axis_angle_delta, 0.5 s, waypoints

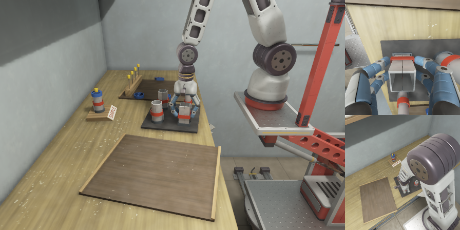R 613 35 69, 0 0 -100, 99 -16 0, 50, tips 19 -33 146, 18 33 146, -18 33 146, -18 -33 147. Base. Camera 672 915 531, -1 -88 -48, -100 0 1

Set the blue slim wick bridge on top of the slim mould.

position: 0.0 -0.1 4.3; gripper: 6.5; thumb: 0.0 -0.7 0.0; index: 0.0 0.7 0.0; middle: 0.0 0.7 0.0; ring: 0.0 -0.7 0.0
base: 0.0 0.0 0.0
